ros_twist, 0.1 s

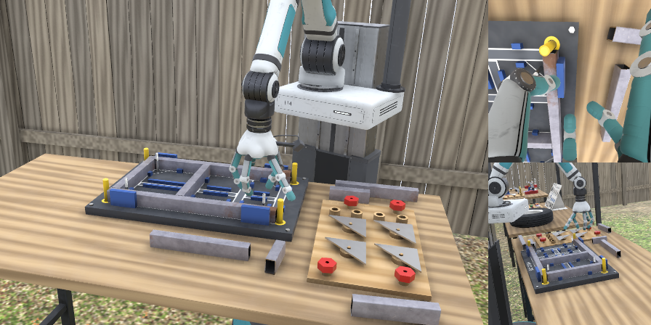R 510 75 115, -1 -2 -100, 86 -51 0, 51, tips 0 -33 147, 113 -37 129, 19 27 146, -19 27 147, -113 -36 129. Base. Camera 1429 699 597, -76 -55 -35, -59 81 2

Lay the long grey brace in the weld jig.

twist: {linear: {x: 0.071, y: 0.267, z: -0.002}, angular: {x: 0.04, y: -0.01, z: 0.78}}
gripper: {position: 0.051}
thumb: {thumb_x: 0.000, thumb_y: 0.000, thumb_z: 0.000}
index: {index_x: 0.000, index_y: 0.000, index_z: 0.000}
middle: {middle_x: 0.000, middle_y: 0.000, middle_z: 0.000}
ring: {ring_x: 0.000, ring_y: 0.000, ring_z: 0.000}
little: {little_x: 0.000, little_y: 0.000, little_z: 0.000}
cmd_vel: {linear: {x: 0.000, y: 0.000}, angular: {z: 0.00}}
